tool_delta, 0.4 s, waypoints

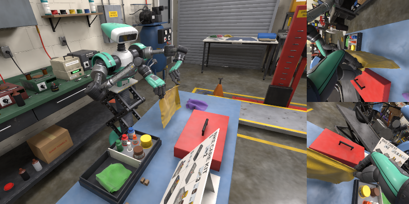R 21 421 802, 10 99 0, 75 -8 -65, 0, tips 16 43 125, 24 51 126, 6 45 123, -10 43 56, -22 42 51. L 143 421 986, 32 85 -42, 88 -10 47, 0, tips 15 -44 124, 25 -50 125, 7 -51 127, -10 -43 56, -22 -41 51. Base. Camera 663, -3 49 87, 100 5 0

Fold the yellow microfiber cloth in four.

R492474534501500500500t503529486i495484493m499491494r500499500l500500500 L536487519502506499501t504472486i495513494m498517490r500500500l501500500
